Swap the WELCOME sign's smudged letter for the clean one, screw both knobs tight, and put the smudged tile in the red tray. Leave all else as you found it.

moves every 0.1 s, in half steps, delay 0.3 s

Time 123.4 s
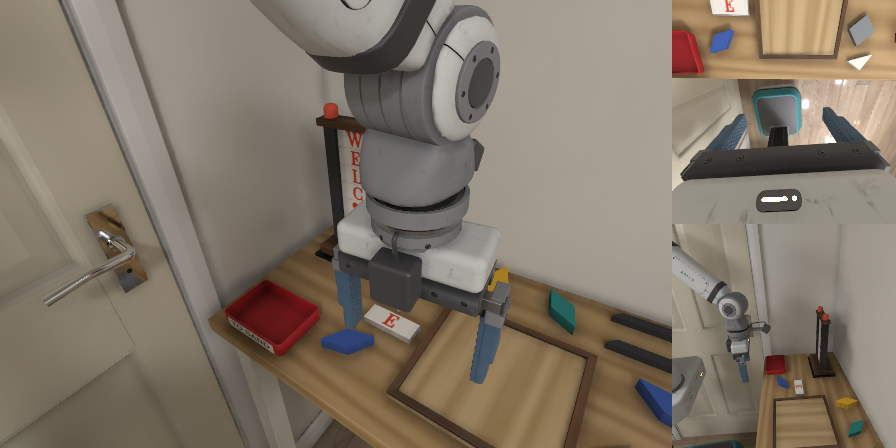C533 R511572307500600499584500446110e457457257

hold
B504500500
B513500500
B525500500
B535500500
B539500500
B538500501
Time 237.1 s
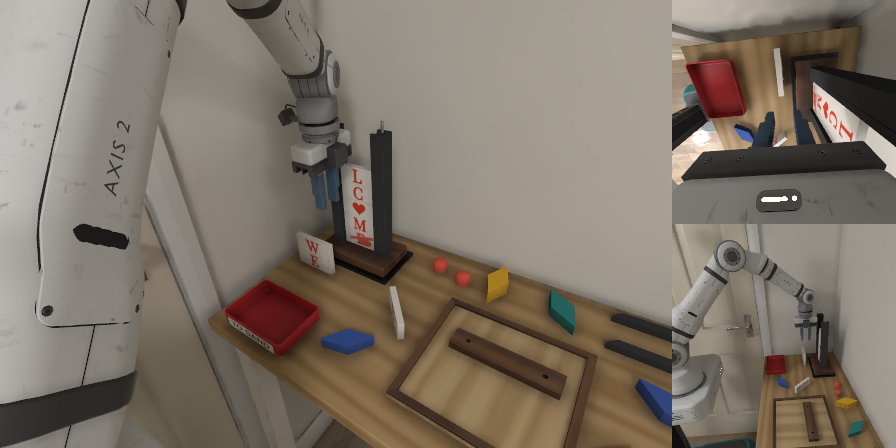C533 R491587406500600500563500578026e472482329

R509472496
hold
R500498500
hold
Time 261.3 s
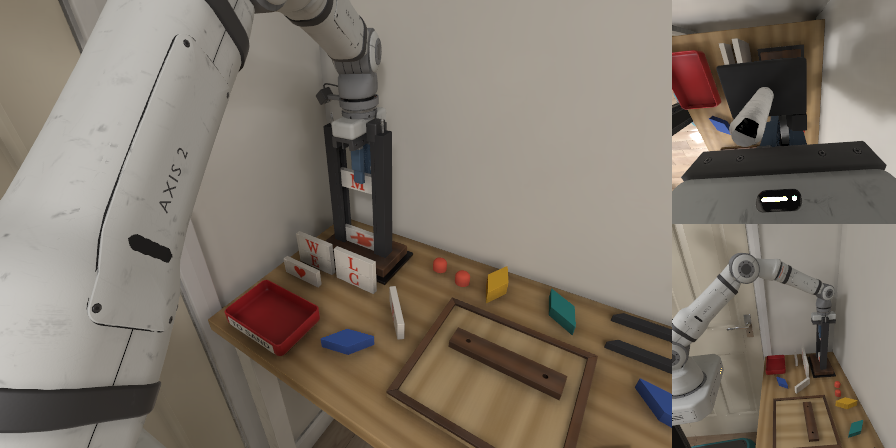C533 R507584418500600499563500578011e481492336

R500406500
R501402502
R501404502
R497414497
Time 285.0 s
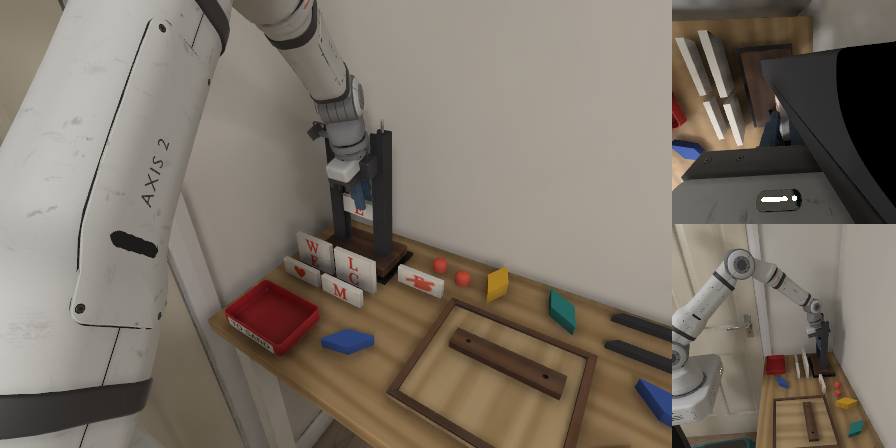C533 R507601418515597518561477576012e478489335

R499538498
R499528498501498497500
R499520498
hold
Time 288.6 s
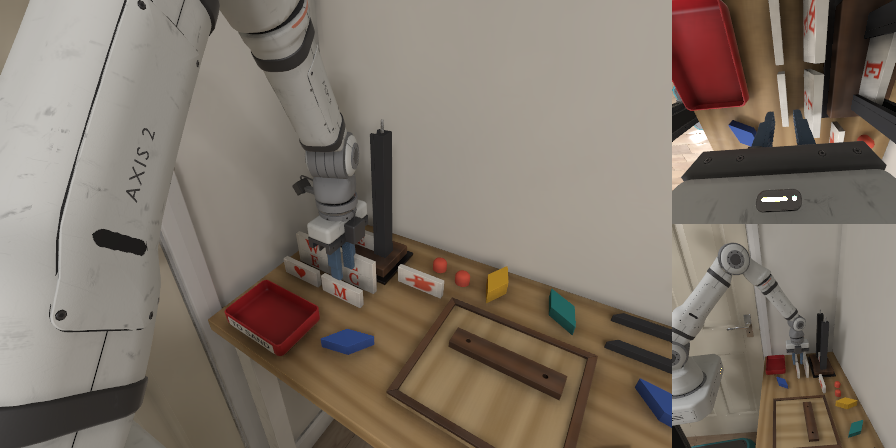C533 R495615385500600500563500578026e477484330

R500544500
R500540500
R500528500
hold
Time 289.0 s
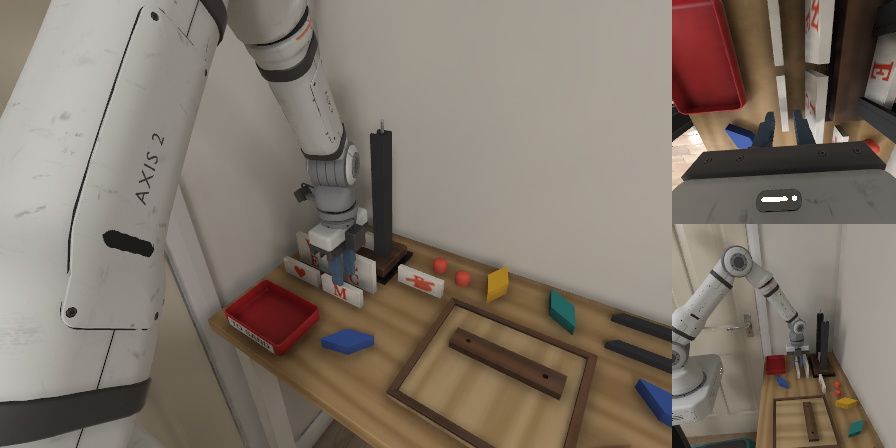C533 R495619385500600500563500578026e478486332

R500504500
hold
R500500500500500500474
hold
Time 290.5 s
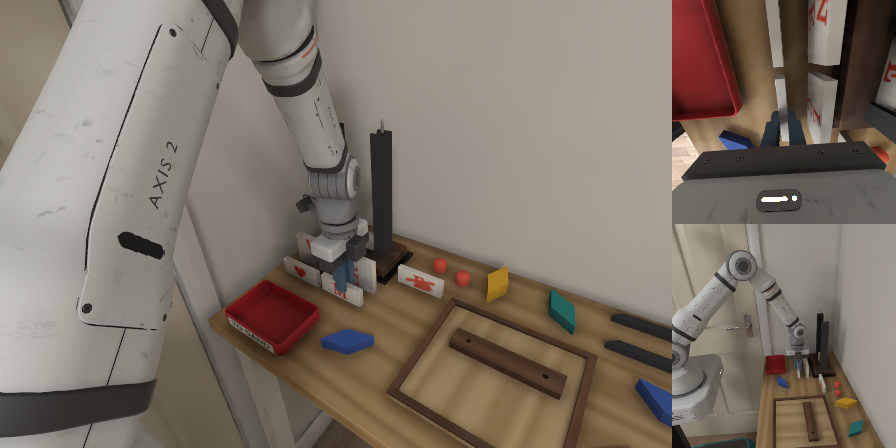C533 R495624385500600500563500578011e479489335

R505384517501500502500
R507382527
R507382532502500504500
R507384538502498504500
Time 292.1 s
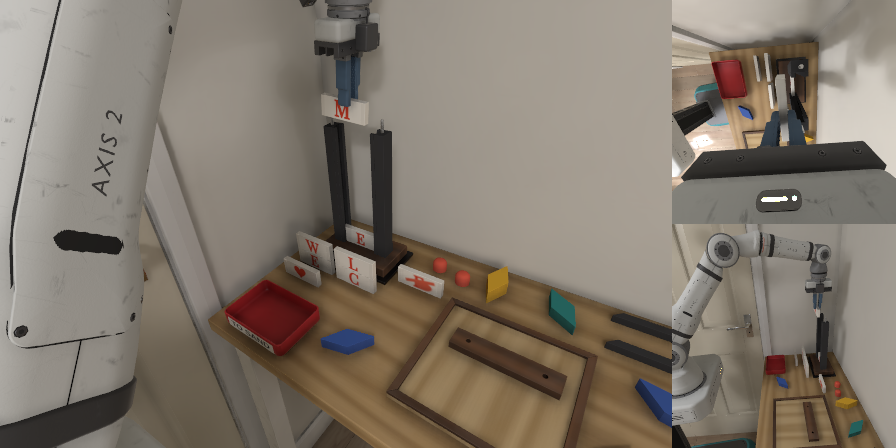C533 R504545413493600505562501578011e476477322

hold
hold
hold
hold
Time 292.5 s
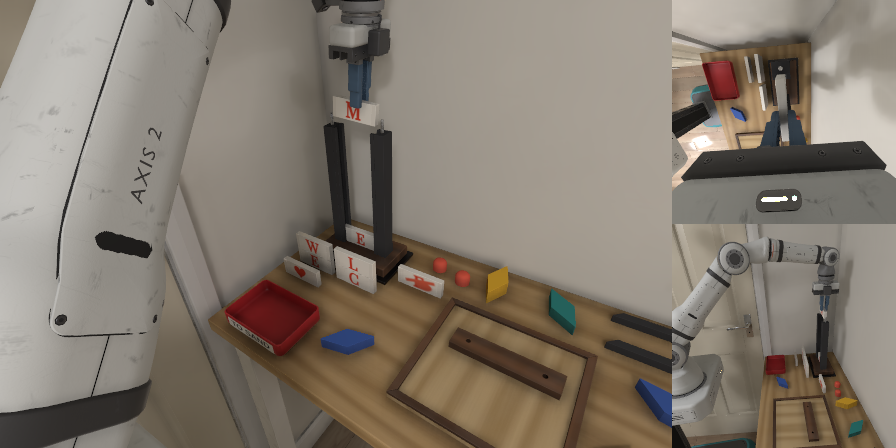C533 R508548418493600505562501578011e480483328

R500500500
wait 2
R500504500
R500510500
R500514500
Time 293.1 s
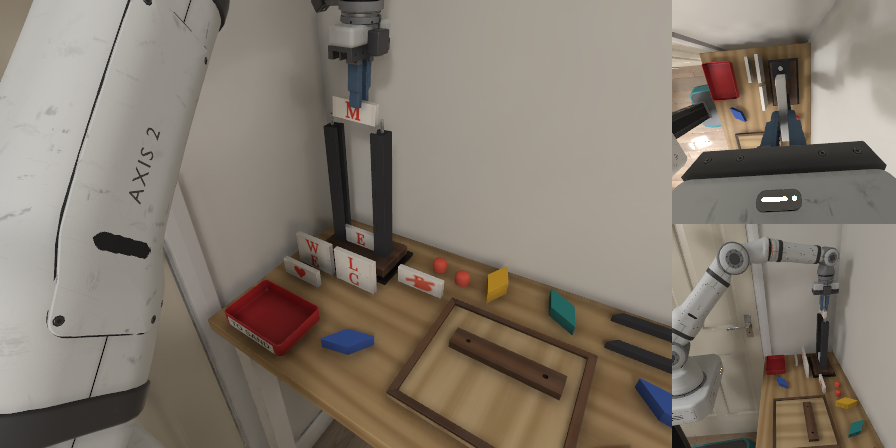C533 R508548418493600505562500578011e480483328

R500516500
R503512497
R505508496
R505508496498500496500
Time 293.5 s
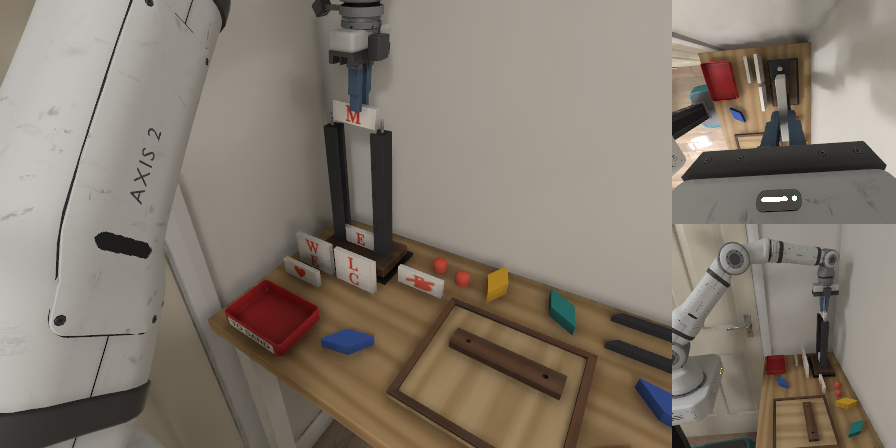C533 R508550419493600505562500578011e480483328

R500512500494500492500
R498518501491500489500
R499520503492500490500
R498522501496500495500
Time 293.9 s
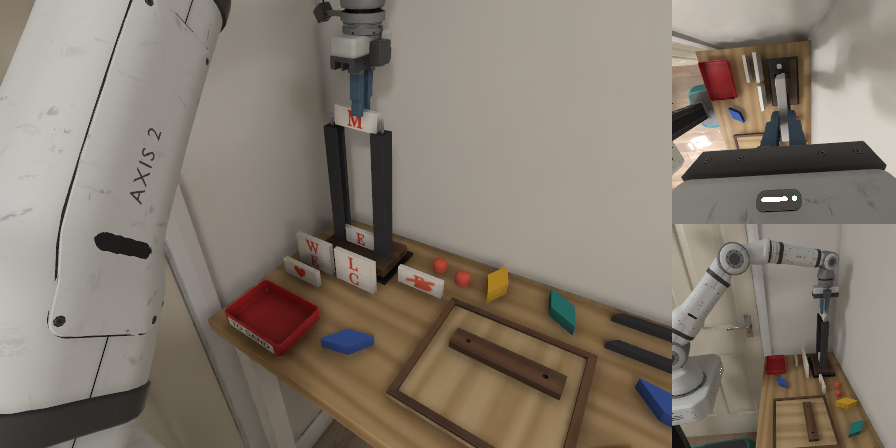C533 R508552418495600504562500578011e480483328

R500530500
R499552498
R497570499
R497582499
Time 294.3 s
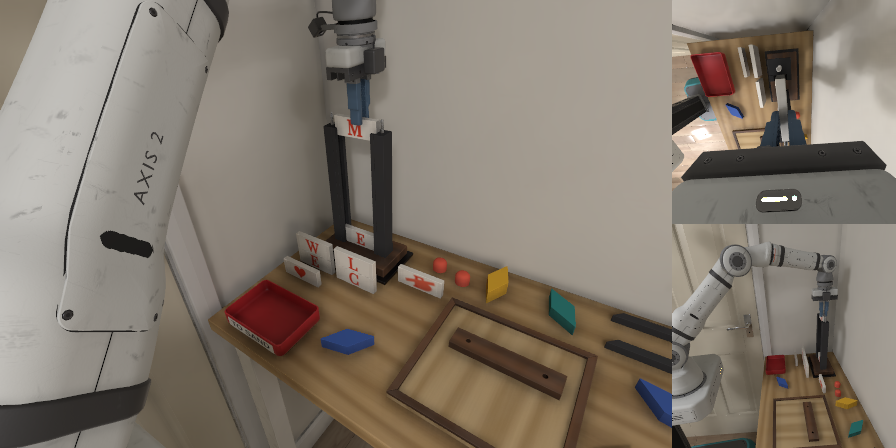C533 R508556418500600500562500578011e479485331

R499582498
R499568498503500497500
R499554498506500493500
R499546498513500488500
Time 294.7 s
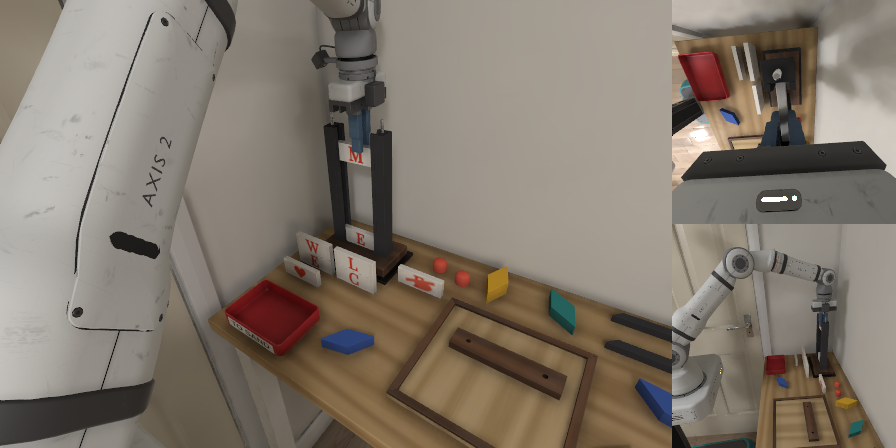C533 R507571418500600500562500578011e479487333

R500546500519500483500
R500546500523500482500
R500546500521500483500
R499554498513500488500
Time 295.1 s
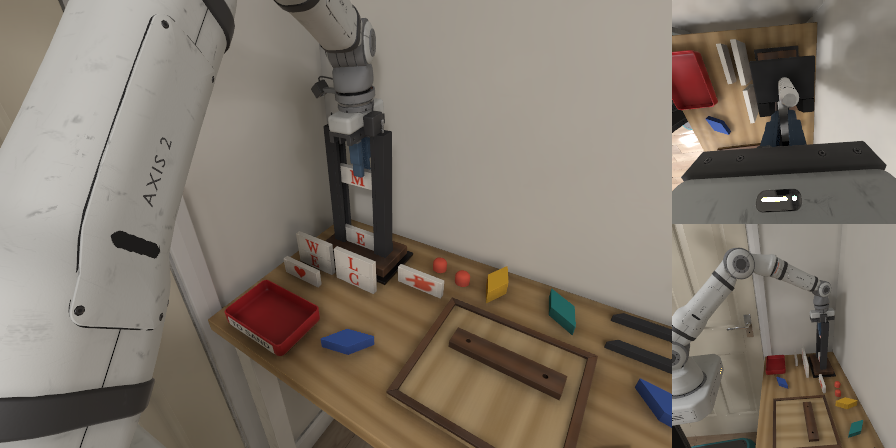C533 R507582418505600506562492578011e479488333

R499566498
R499580498501498497500
R499582498
R499568498
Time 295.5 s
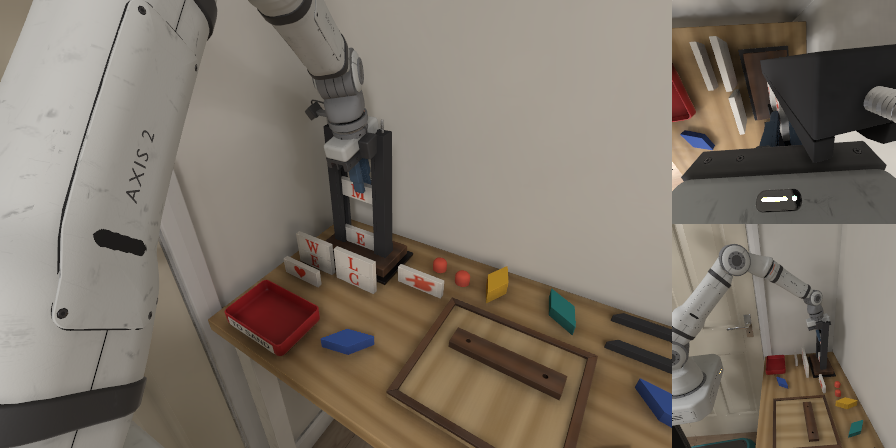C533 R508591418515597518561477576012e477485331

R499554498
R499538498
R499528498
R499520498
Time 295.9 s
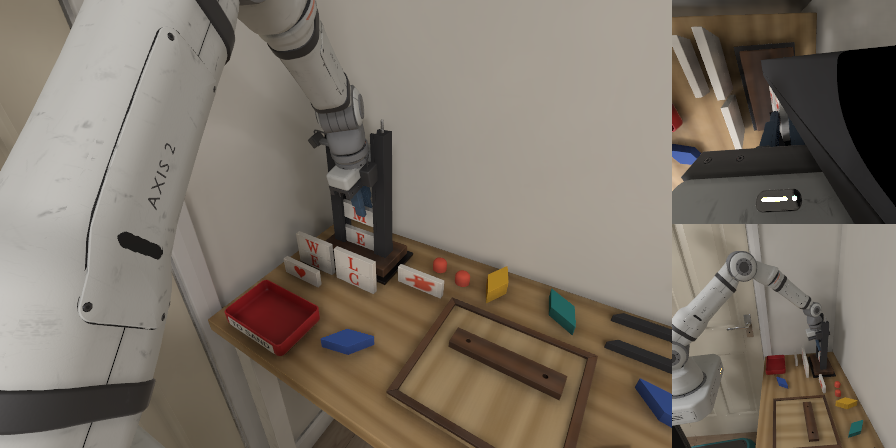C533 R508604418515597518561477576012e478490336

hold
hold
hold
R499506498502500499514
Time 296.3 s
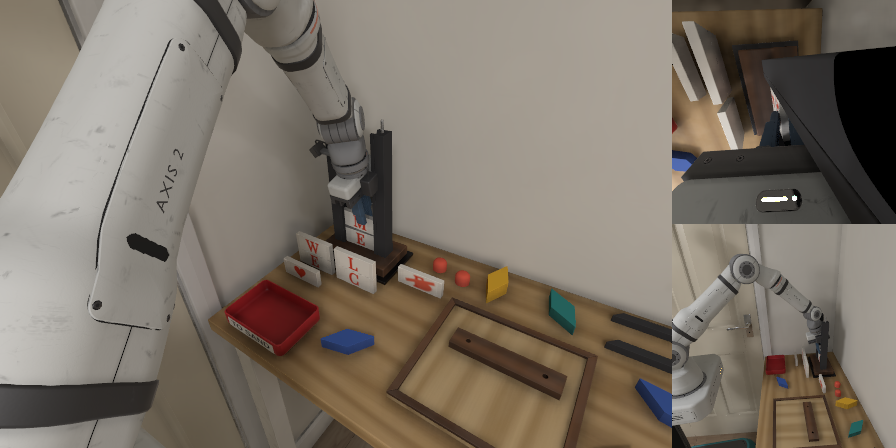C533 R507608418515597518561477576012e479493338

hold
hold
hold
hold
hold
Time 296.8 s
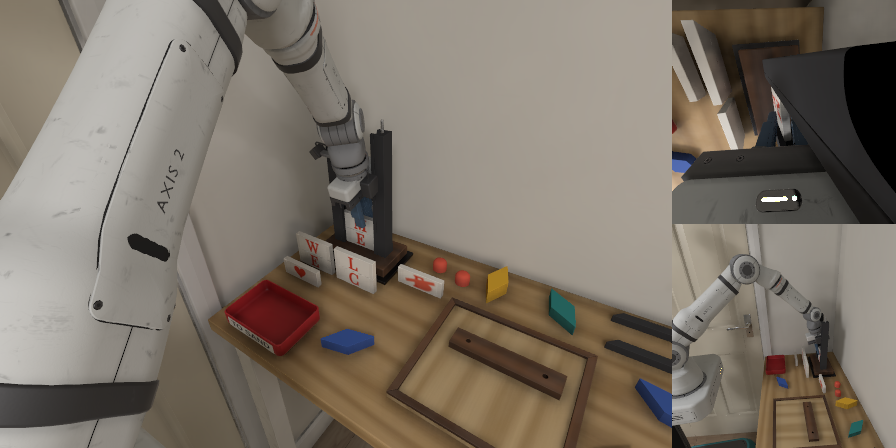C533 R507609418515597518561477576024e479493338

R498492501
R497478497
R490470487
R481468475
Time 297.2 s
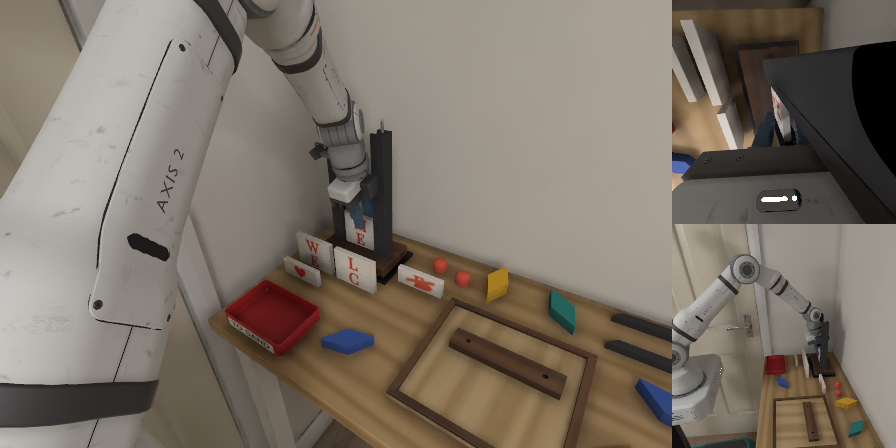C533 R507609418515597519561476576026e479493338

R462478459498500501500
R439490441496500502500
R415504435492500506500
R395516450482500514500
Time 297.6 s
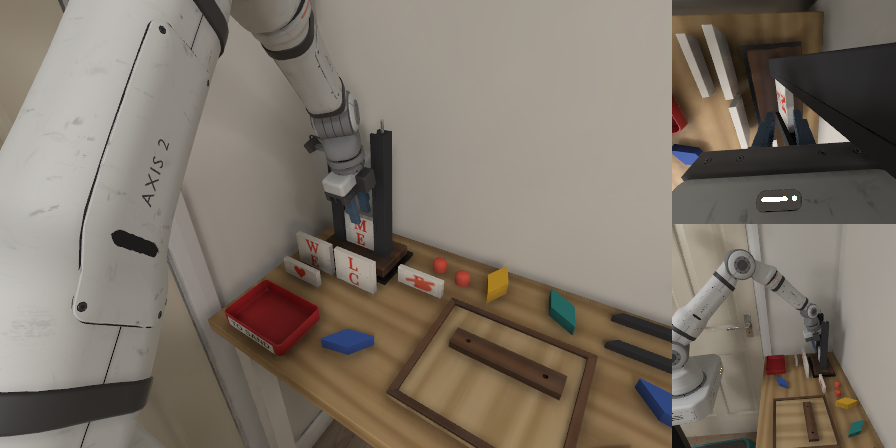C533 R505604416515597519561476576026e477489335

R390534474478500520500
R398550488476500521500
R426552494481500517500
R460544497
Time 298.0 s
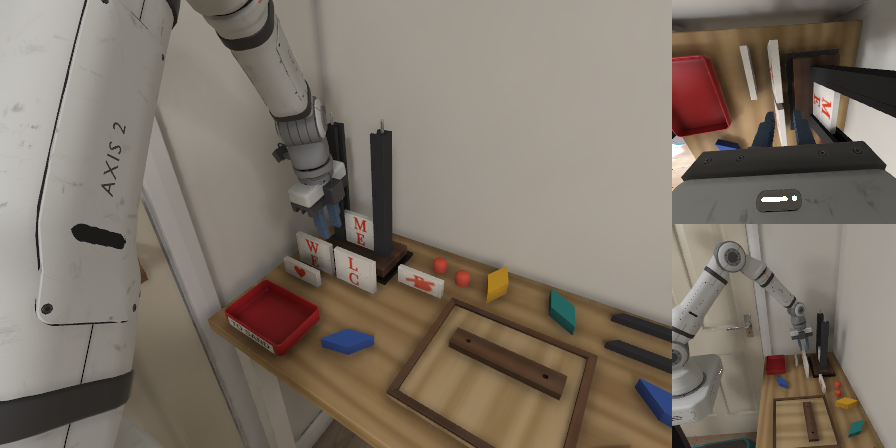C533 R487605403509599511562486577026e470482330

R484530498497500503500
hold
hold
hold
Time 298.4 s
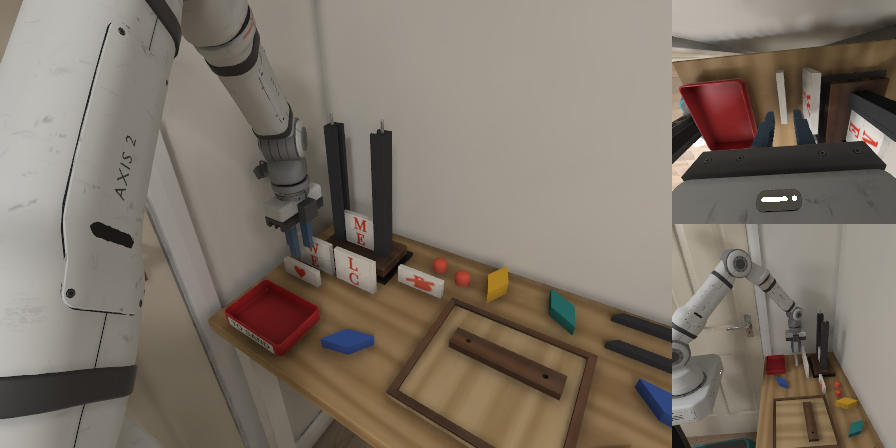C533 R474613402501600500563499578026e466488337

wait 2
R501508502
R503520501
R502536499
R500544500
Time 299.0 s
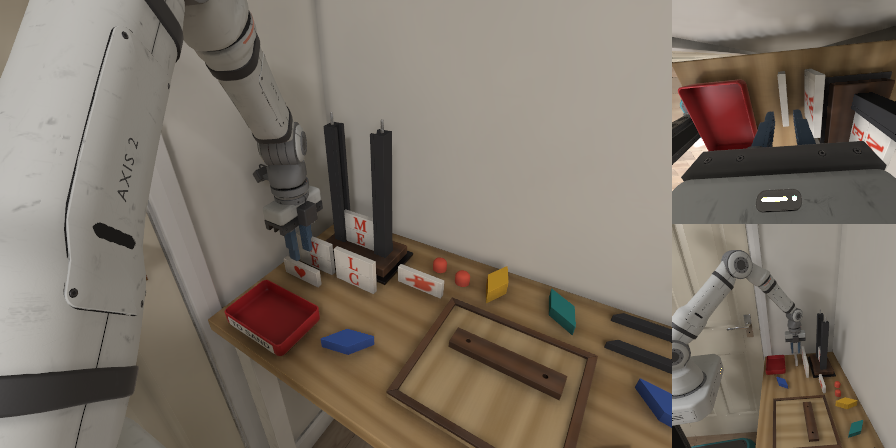C533 R474615402501600500563500578026e466489338

R500540500
R500528500
R499514498
hold
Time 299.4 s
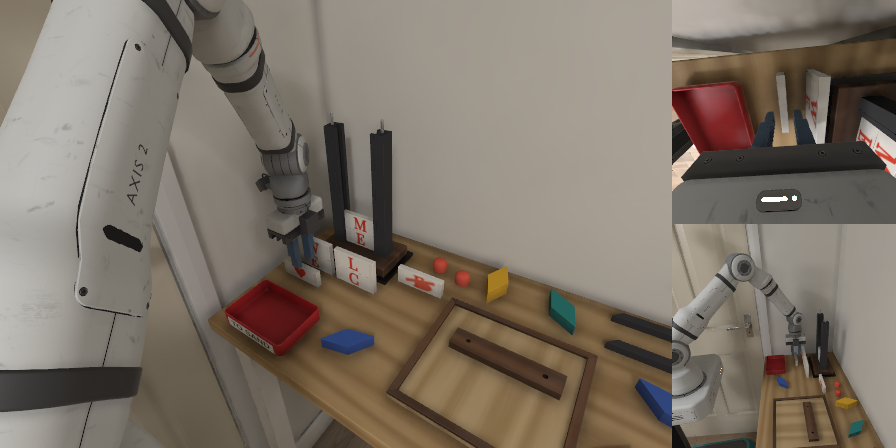C533 R474621402501600500563500578026e466493341

R500500500
R500500500498500501474
hold
hold
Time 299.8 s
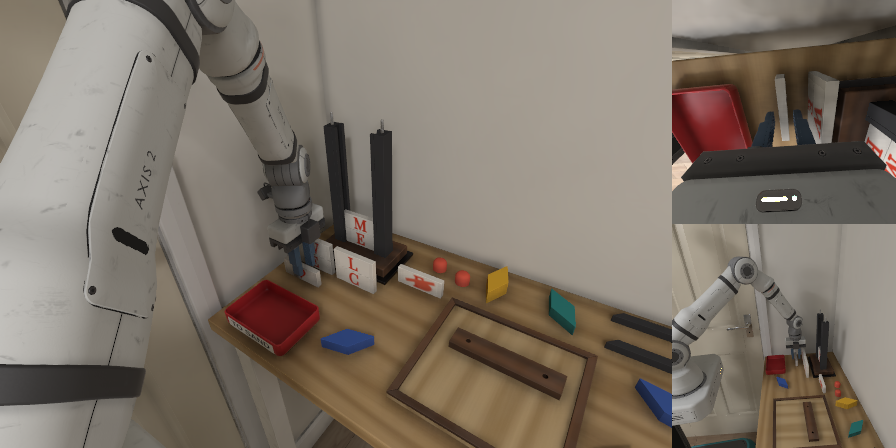C533 R474625402501600500563500578026e467495343

hold
hold
hold
hold
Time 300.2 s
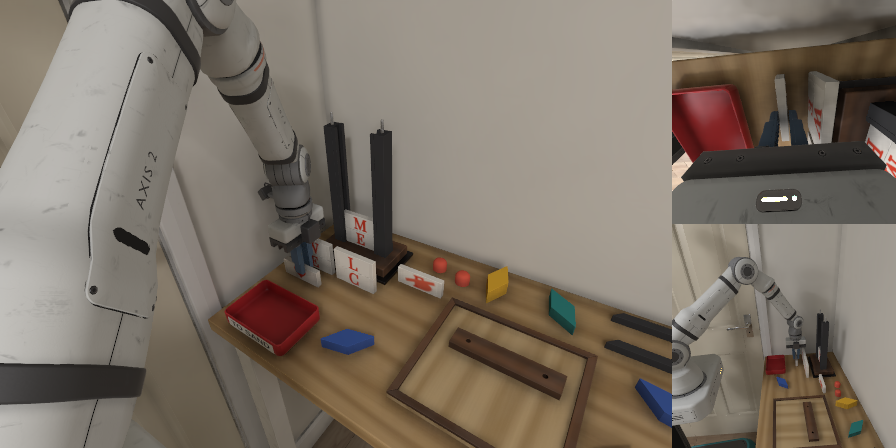C533 R474625402500600499563501578012e467496343

hold
R500488500
R500472500
R500446500
R502424499
R507404501
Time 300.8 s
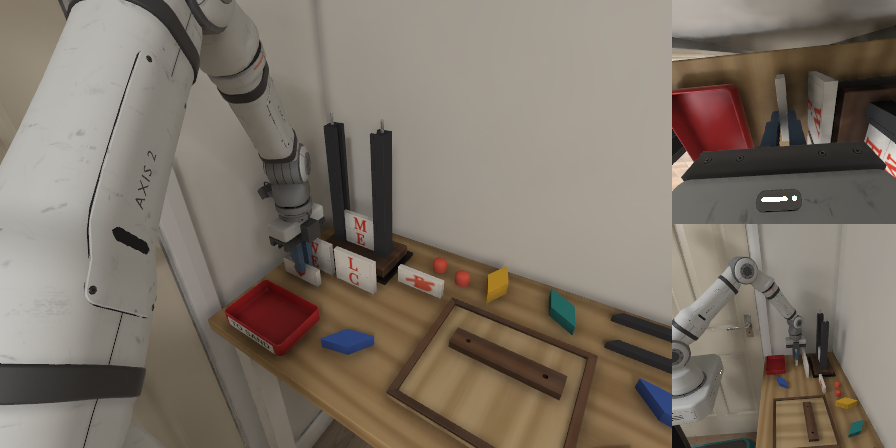C533 R474624402500600499563501578011e467495343

R514394503503500501500
R524390505
R531392507502500504500
R536394509502500504500
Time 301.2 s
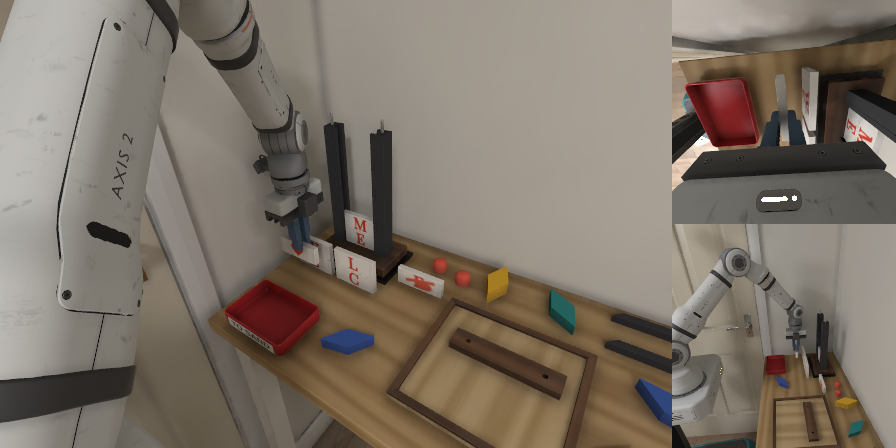C533 R475611402500600499563500578011e466487336

R541398509502500504500
R542398509503500503500
R542398509
R543398510502500504500
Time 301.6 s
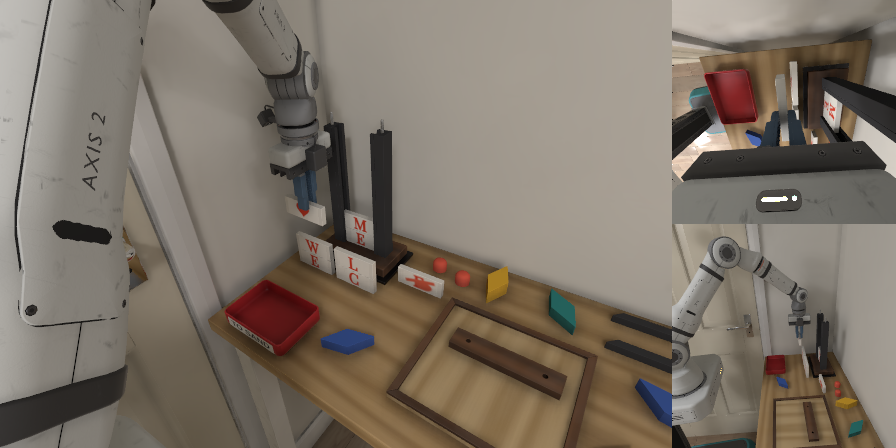C533 R481586404498600501563500578011e468479327

R543398510502500504500
R547400513503500503500
R548404517503500503500
R548420523
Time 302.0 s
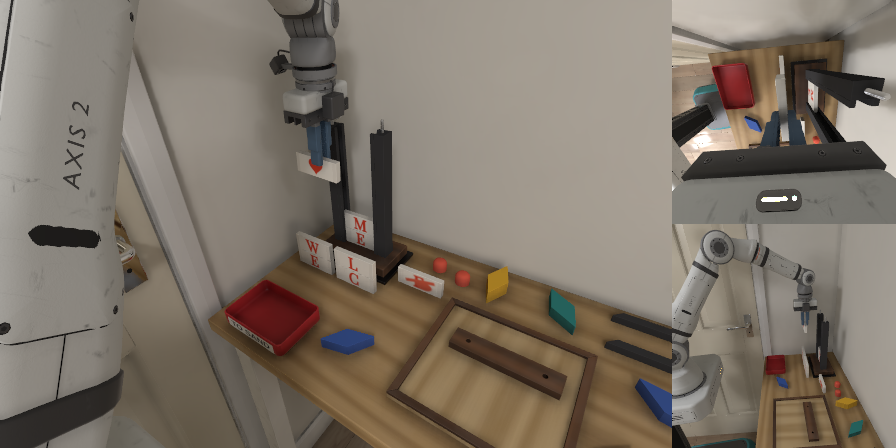C533 R490565406496600503563501578011e470475320

R549442530501498502500
R545476536
R537502539
R529516534
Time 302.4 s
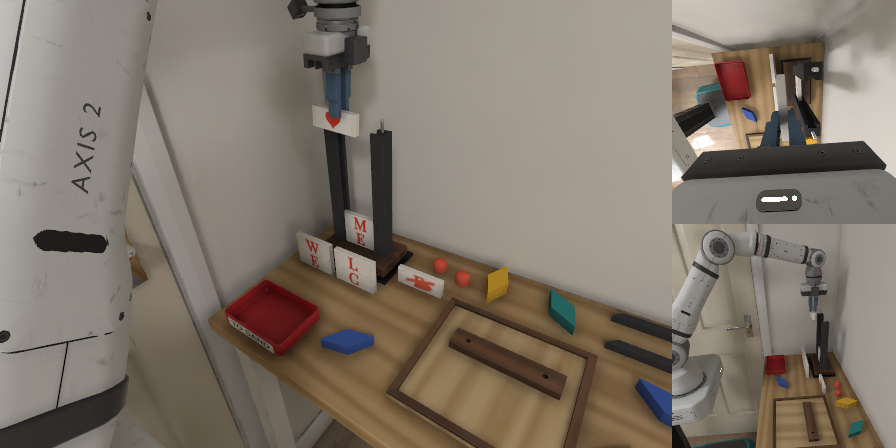C533 R500547410494600504563500578011e474475320

R521514524
R511508511
hold
hold
